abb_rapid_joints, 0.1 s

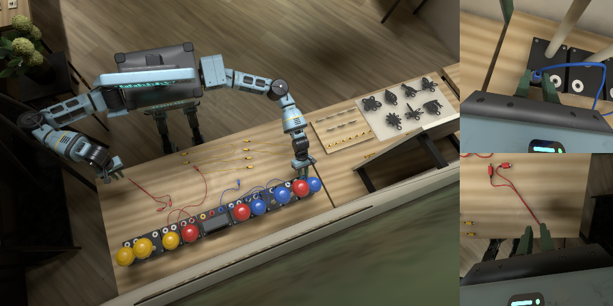R joints 149 69 -114 128 96 -80 40, 421 -302 1003, 18 6 -98, 30 -95 -1, 16. L joints 89 74 -78 70 85 -30 4, 605 637 855, 69 9 -72, 12 -99 0, 24. Torso joints 409. Base. Camera 848 85 2208, -33 13 -94, 24 97 5
T_ROB_R: MoveAbsJ [148.9,69.5,-113.7,128.3,96.3,-80.2,39.7], vmax, fine, tool0;
T_ROB_R: g_MoveTo 15.8;
T_ROB_L: MoveAbsJ [88.6,74.2,-77.7,69.9,84.6,-30.2,4.4], vmax, fine, tool0;
T_ROB_L: g_MoveTo 23.8;
Set_torso [409.2];
Set_base [0.0,0.0,0.0];

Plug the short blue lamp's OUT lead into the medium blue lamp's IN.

T_ROB_R: MoveAbsJ [148.8,69.5,-113.8,128.3,96.2,-80.2,39.7], vmax, fine, tool0;
T_ROB_L: MoveAbsJ [88.6,74.3,-77.7,70.1,84.5,-30.2,4.5], vmax, fine, tool0;
T_ROB_L: g_MoveTo 25.8;
Set_base [0.0,-0.1,0.0];
